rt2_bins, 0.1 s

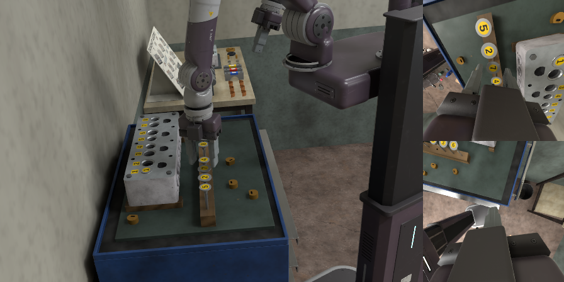R 343 160 272, 2 40 -92, 100 -4 0, 0. L 46 529 137, 0 1 -100, 76 65 0, 47. Base. Camera -854 950 736, 78 -39 -48, -48 -87 -8

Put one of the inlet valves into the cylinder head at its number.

0 128 128 128 128 128 128 255 127 128 125 128 128 128 127 128 128 128
